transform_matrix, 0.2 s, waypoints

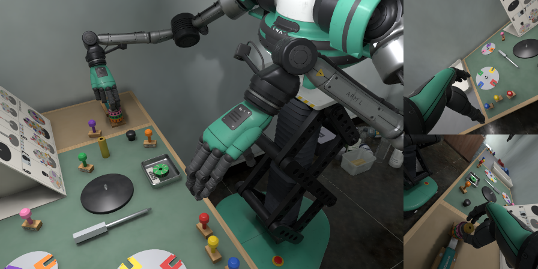R 511 -359 82, 1 1 -100, 2 100 1, 31, tips 15 24 124, 24 70 125, 6 70 126, -10 40 66, -22 39 60. L 448 288 268, 0 0 -100, -100 0 0, 96, tips 15 12 123, 21 -106 124, 4 -106 125, -12 -107 122, -28 -104 102. Base. Camera 648 613 640, -35 -71 -60, -89 46 -2
right matrix: -1.000 0.020 0.008 0.511 0.020 1.000 0.006 -0.359 -0.007 0.006 -1.000 0.082; gripper: 0.031; thumb: 0.015 0.024 0.124; index: 0.024 0.070 0.125; middle: 0.006 0.070 0.126; ring: -0.010 0.040 0.066; little: -0.022 0.039 0.060
left matrix: 0.000 -1.000 -0.001 0.448 -1.000 0.000 0.001 0.288 -0.001 0.001 -1.000 0.268; gripper: 0.096; thumb: 0.015 0.012 0.123; index: 0.021 -0.106 0.124; middle: 0.004 -0.106 0.125; ring: -0.012 -0.107 0.122; little: -0.028 -0.104 0.102
base: 0.000 0.000 0.000

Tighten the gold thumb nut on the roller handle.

right matrix: -0.908 -0.419 0.008 0.512 -0.419 0.908 0.016 -0.358 -0.014 0.011 -1.000 0.083; index: 0.023 0.070 0.125; ring: -0.010 0.039 0.065; little: -0.021 0.039 0.059
left matrix: 0.000 -1.000 0.000 0.448 -1.000 0.000 0.000 0.287 0.000 0.000 -1.000 0.269
base: 0.000 0.000 0.001
